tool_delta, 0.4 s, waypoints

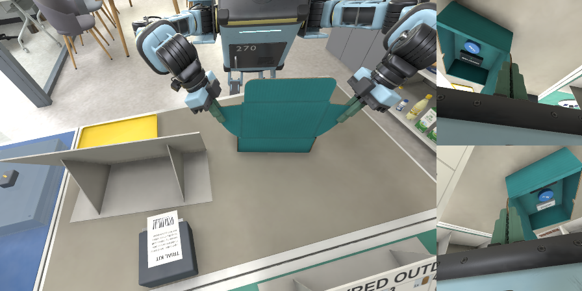R -19 428 442, 45 89 -10, 29 -4 96, 2. L 316 430 422, -46 89 -6, 19 4 -98, 2. Base. Camera 587, -5 78 62, 100 7 0

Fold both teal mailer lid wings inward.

R495524503523499543498 L494475502477500457499 B500500500
